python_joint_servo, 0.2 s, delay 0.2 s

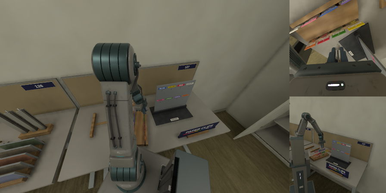R joints 70 15 0 131 -30 38 -50, 118 -366 197, -29 -11 -95, 8 -99 9, 14. Torso joints 610. Base. Head -69 43. Camera -46 72 787, 26 -69 -68, -94 -35 0
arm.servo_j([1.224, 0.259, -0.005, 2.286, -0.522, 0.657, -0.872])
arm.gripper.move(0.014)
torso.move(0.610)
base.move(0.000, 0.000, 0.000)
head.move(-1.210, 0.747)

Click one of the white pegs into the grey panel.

arm.servo_j([1.221, 0.259, -0.004, 2.286, -0.523, 0.657, -0.869])
arm.gripper.move(0.008)
base.move(-0.104, 0.006, -0.114)
head.move(-1.207, 0.747)
